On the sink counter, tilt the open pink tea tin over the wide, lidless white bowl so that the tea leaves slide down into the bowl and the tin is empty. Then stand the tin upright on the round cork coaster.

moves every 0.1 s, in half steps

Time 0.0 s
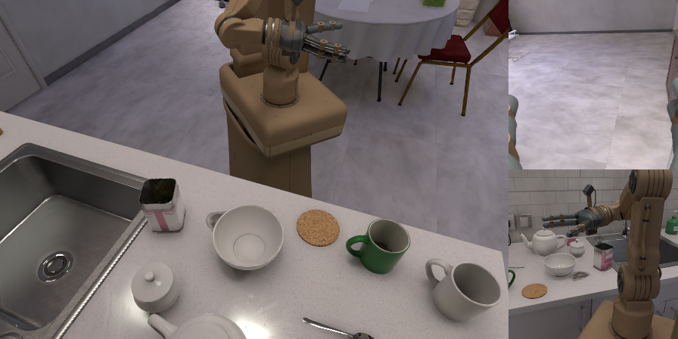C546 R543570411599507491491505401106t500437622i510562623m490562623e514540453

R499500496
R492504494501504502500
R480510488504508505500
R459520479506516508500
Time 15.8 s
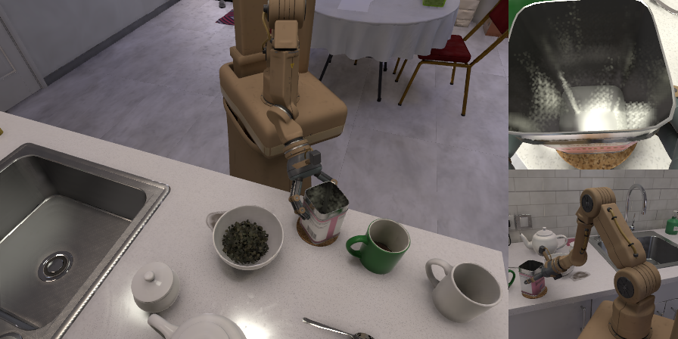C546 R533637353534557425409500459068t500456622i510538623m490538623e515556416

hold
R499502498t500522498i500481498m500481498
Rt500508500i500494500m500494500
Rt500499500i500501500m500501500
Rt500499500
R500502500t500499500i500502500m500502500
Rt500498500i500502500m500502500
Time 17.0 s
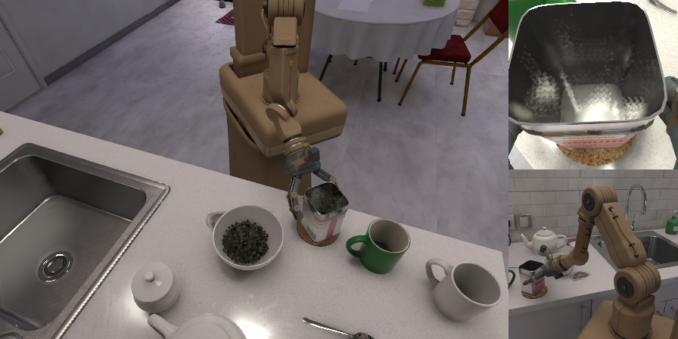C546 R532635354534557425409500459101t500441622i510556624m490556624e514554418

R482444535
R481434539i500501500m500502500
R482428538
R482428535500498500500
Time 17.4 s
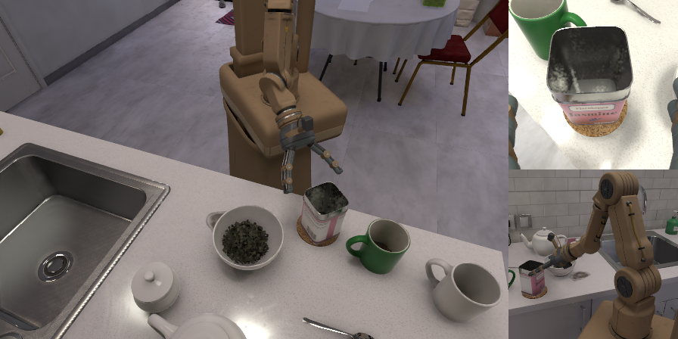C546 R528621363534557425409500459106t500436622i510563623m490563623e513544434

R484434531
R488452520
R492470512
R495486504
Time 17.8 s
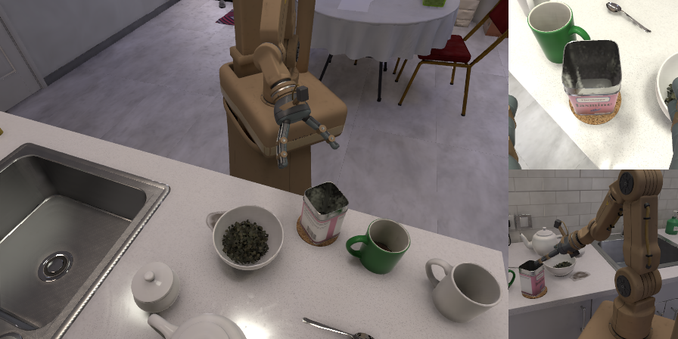C546 R526610369534557425409500458106t500436622i510563623m490563623e515540448

R499496498
hold
hold
hold
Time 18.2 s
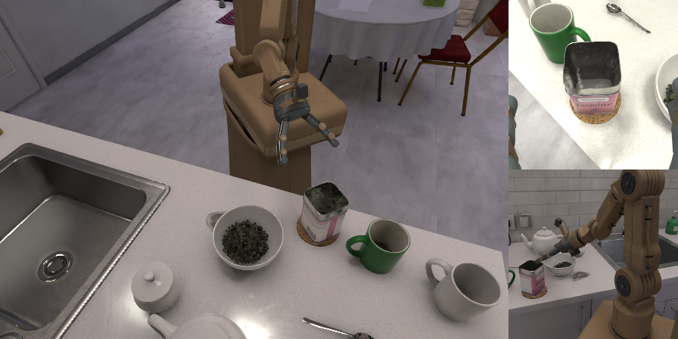C546 R526609369534557425409500458106t500436622i510563623m490563623e515540448

hold
hold
hold
hold
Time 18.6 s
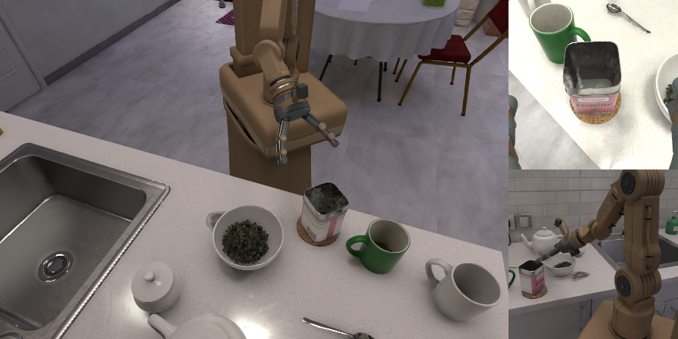C546 R526609369534557425409500458106t500436622i510563623m490563623e515540448

hold
hold
hold
hold
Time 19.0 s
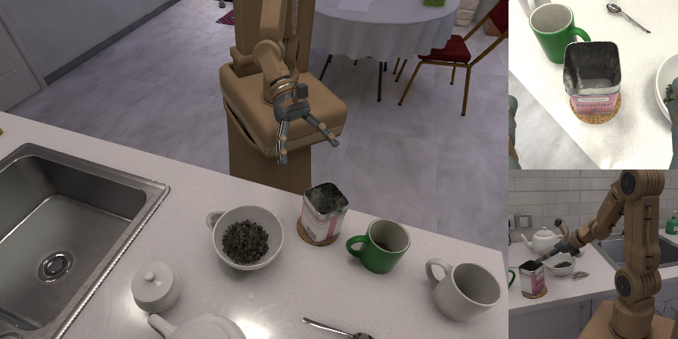C546 R526609369534557425409500458106t500436622i510563623m490563623e515540448

done
